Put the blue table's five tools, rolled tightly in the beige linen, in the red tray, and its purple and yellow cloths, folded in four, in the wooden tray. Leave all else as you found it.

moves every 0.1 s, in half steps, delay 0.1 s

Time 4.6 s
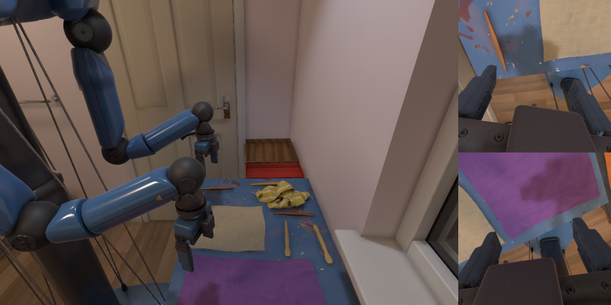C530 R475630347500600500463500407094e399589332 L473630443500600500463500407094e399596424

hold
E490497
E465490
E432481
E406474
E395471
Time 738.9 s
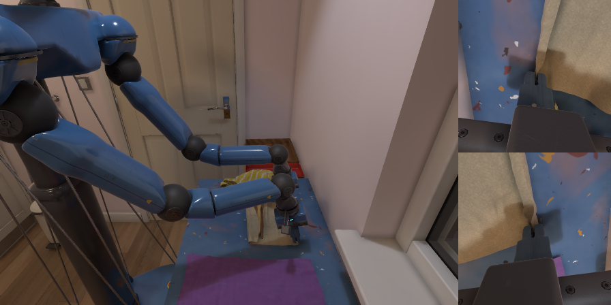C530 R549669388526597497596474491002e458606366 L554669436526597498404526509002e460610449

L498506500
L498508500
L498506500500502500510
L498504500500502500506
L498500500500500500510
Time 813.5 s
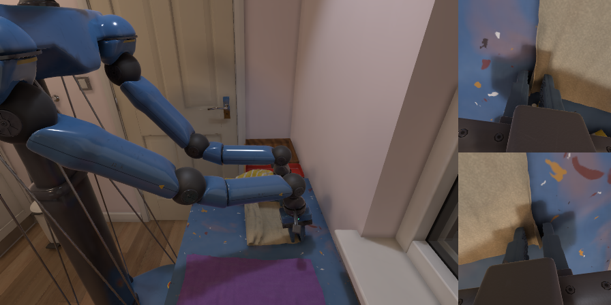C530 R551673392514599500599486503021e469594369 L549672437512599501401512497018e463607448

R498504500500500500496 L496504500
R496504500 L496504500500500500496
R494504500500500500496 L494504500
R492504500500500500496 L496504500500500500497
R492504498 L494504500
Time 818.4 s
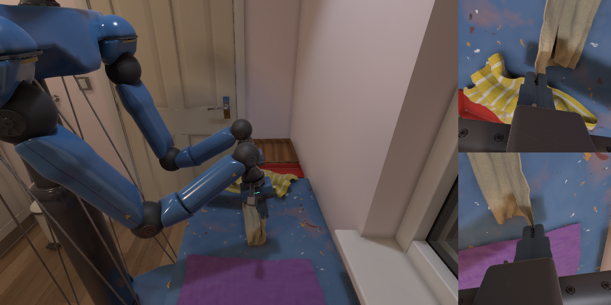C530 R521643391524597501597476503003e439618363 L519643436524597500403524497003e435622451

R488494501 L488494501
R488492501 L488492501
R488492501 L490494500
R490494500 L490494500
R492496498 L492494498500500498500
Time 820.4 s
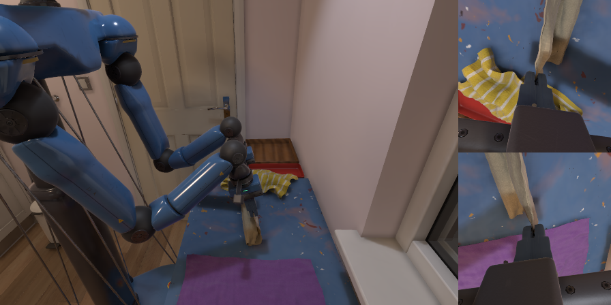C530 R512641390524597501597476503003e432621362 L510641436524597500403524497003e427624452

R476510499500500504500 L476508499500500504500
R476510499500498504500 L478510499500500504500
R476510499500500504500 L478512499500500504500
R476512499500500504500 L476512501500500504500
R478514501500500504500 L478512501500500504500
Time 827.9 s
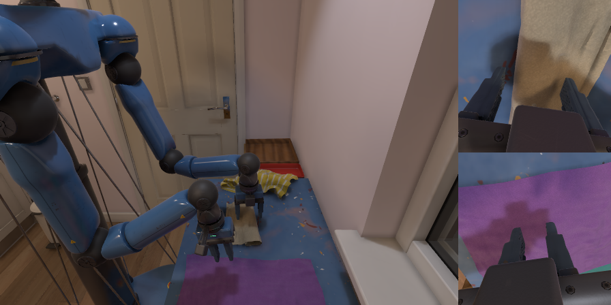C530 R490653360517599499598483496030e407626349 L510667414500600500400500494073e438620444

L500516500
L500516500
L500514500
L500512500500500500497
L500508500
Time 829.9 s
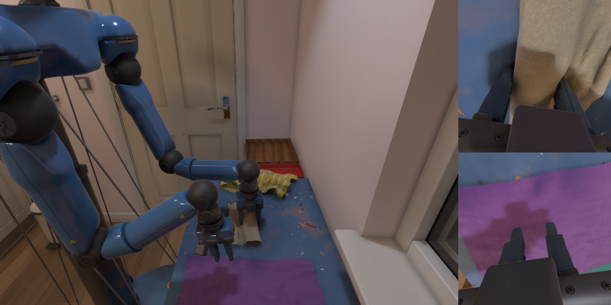C530 R490653360517599499598483496030e407626349 L511673414500600500400500494054e437621444

hold
L500500502500500500496
hold
hold
hold
L500500500500500500496
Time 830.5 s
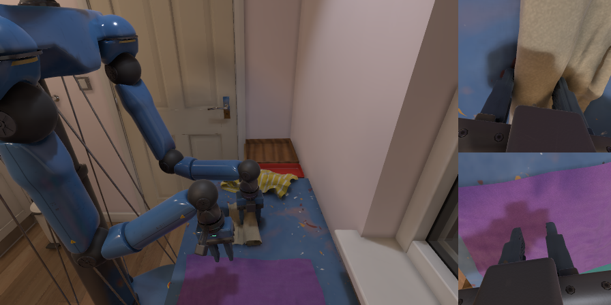C530 R490653360517599499598483496030e407626349 L511673414500600500400500494050e437621444

hold
hold
hold
L500500500500500500497
hold
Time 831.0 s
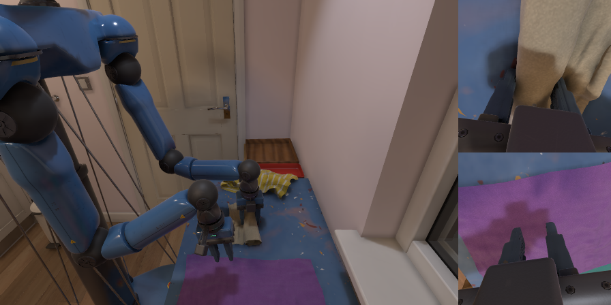C530 R490653360517599499598483496030e407626349 L511673414500600500400500494044e437621444

hold
hold
L500500500500500500495
hold
hold
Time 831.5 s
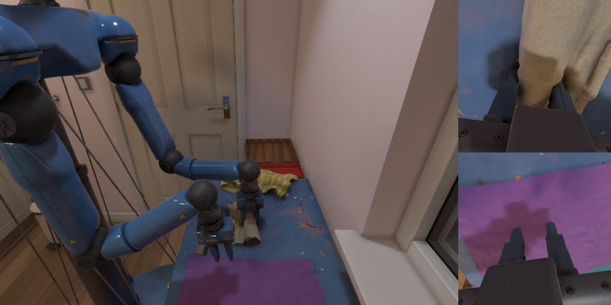C530 R490653360517599499598483496030e407626349 L511673414500600500400500494040e437620444

hold
L500500500500500500497
hold
L500500500500500500495
hold
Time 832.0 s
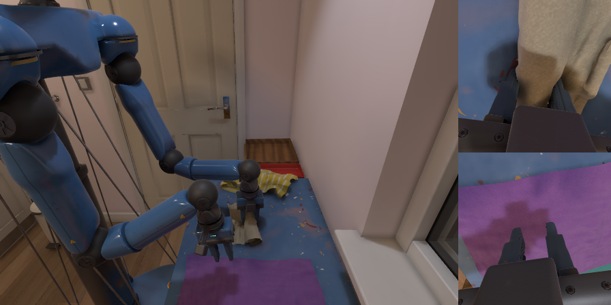C530 R490653360517599499598483496030e407626349 L511672414500600500400500494038e438620444

hold
L498508500500500500494
hold
hold
L500510500500500500497
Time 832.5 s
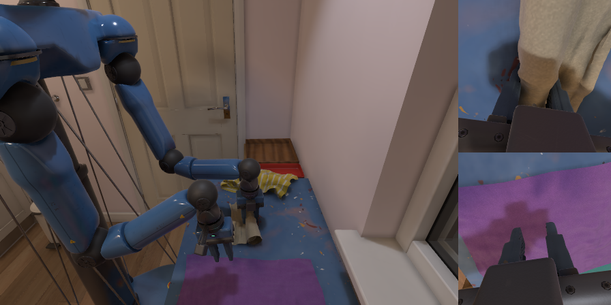C530 R489653360517598499598483496030e407626349 L511672414500600500400500494032e437620444

hold
L500504500
hold
hold
hold
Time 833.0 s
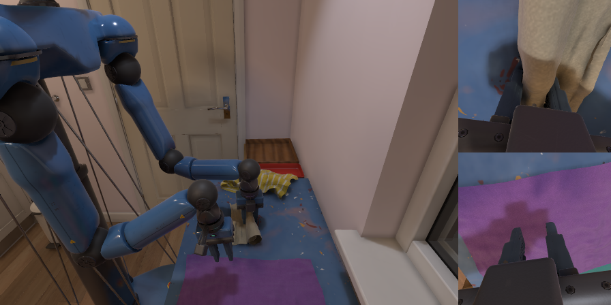C530 R490653360517599499598483496030e407626349 L511672414500600500400500494031e437620444

hold
L500504500500500500497
L500502500
hold
hold
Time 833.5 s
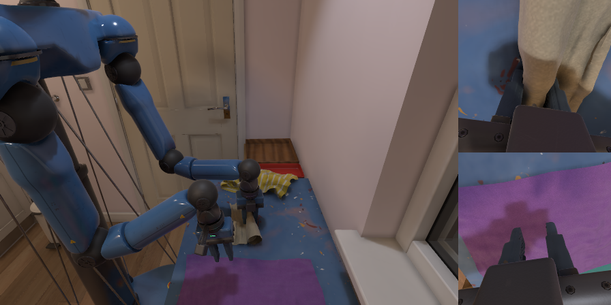C530 R490653360517599499598483496030e407626349 L511672414500600500400500494028e437620444

L498500500500500500497
hold
hold
hold
hold
hold
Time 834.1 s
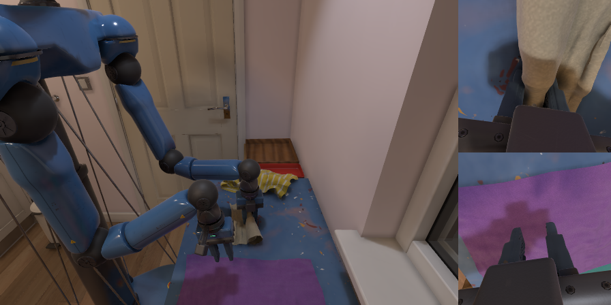C530 R490653360517599499598483496030e407626349 L511672414500600500400500494027e437621444

hold
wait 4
L500496500
L500492500
L500488500500500500497
L500488500
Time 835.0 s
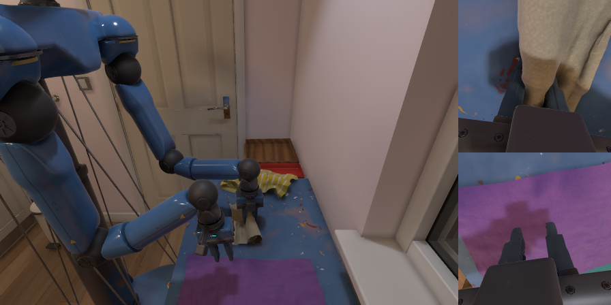C530 R490653360517599499598483496030e407626349 L511671414500600500400500494027e437621444

L502488500
L500488500
L500488500
L500490500
L500492500
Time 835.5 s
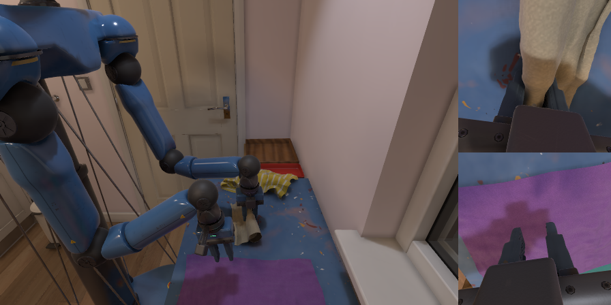C530 R490653360517599499598483496030e407626349 L511668414500600500400500494027e438620444

hold
hold
hold
L502490502500500498500
L504482504500498496500
L506478506500496496500
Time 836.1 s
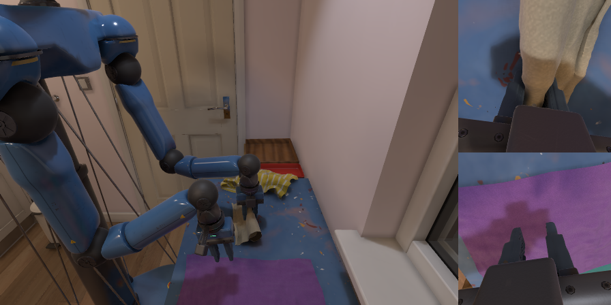C530 R490653360517599499598483496030e407626349 L511666414501600500400501493027e438620444

L508478506502496496500
L512476507502496494500
L514476509
L513478511500496496500
L513478513500496496500
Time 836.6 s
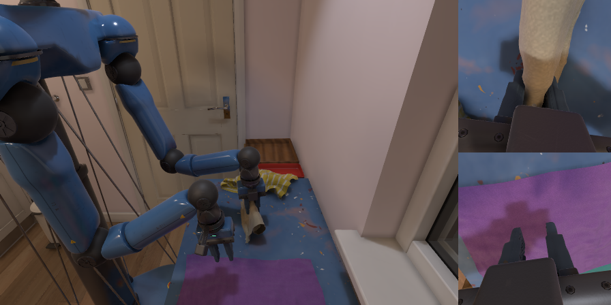C530 R490653360517599499598483496030e407626349 L515660416506600501401506489027e439620444

L517476517500492496500
L519474523502488496500
L523472529502486496500
L528470535502486496500
L532470541502486498500
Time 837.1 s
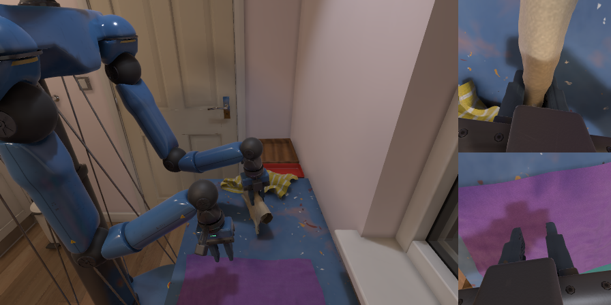C530 R490653360517599499598483496030e407626349 L520653422509600502403510480027e443619445

L534472545500486498500
L532472547500486496500
L530476549502486496500
L528480551502486496500
L526486551502484496500
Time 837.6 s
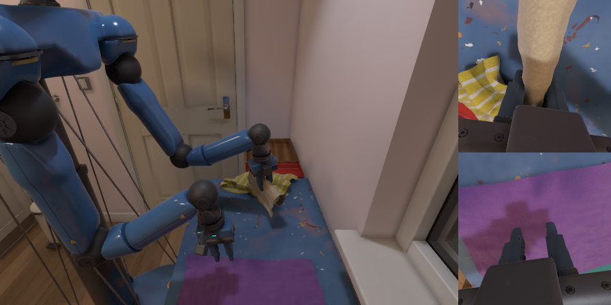C530 R490653360517599499598483496030e407626349 L529646435512599504407513467027e449616448

L524490551502480498500
L520490553500476500500
L518492555500474500500
L521494557500474500500
L521494559500474500500
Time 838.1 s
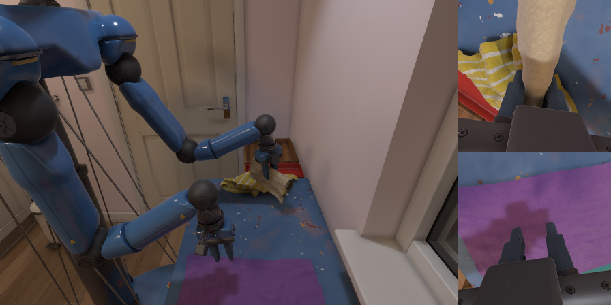C530 R490653360517599499598483496030e407626349 L536644450512599507416514448027e455613453

L519494561500474500500
L517494561500474500500
L515496561500474500500
L513496562500474500500
L511496560500474500500
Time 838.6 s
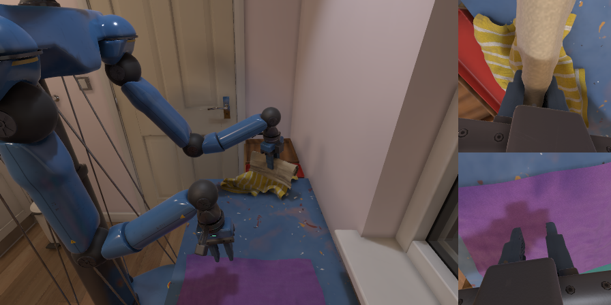C530 R490653360517599499598483496030e407626349 L541643470509599510434513426027e460610459

L509496558500474500500
L506496556500476500500
L502498554498478500500
L500498550498480500500
L500500550498480502500
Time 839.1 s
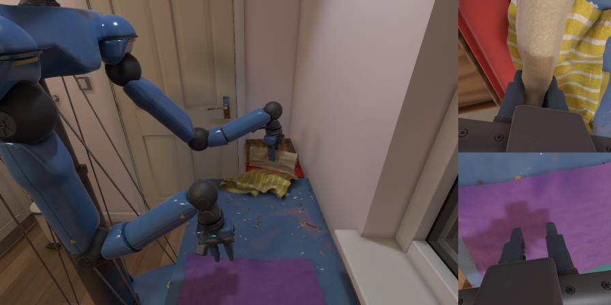C530 R490653360517599499598483496030e407626349 L542642485506599510452512413027e463607466

L500502550496480502500
L502500548496482500500
L500502548498482500500
L500502546498480500500
L500502546498480500500
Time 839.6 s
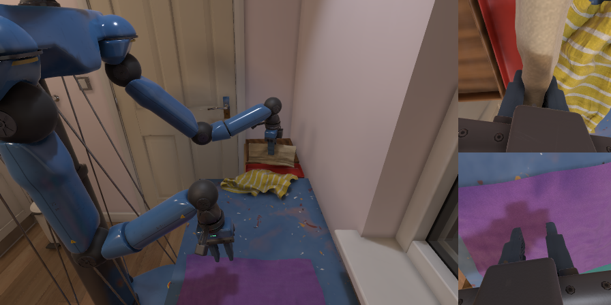C530 R490653360517599499598483496030e407626349 L543643497503600508467508406027e466603473

L500504546498482500500
L500504544496482500500
L500504542496480500500
L498506542498480502500
L498506542498482502500
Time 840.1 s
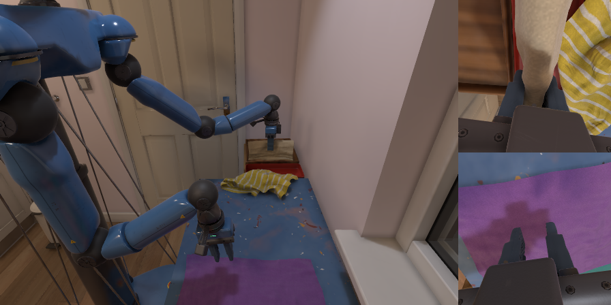C530 R490653360517599499598483496030e407626349 L543645510501600505486505401027e468599480

L498506538498482500500
L499502522
hold
L500498498500500500500
L500498498
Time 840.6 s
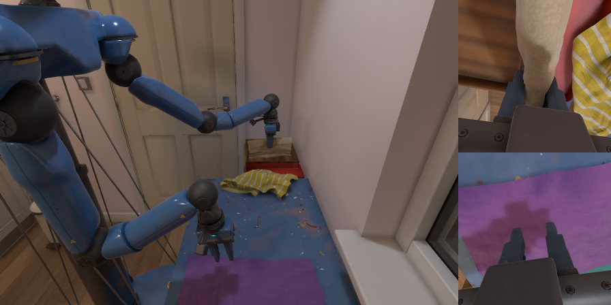C530 R490653360517599499598483496030e407626349 L542646517500600504496504400027e469597483

hold
hold
hold
L503502518502500500500
L504506536504500500500
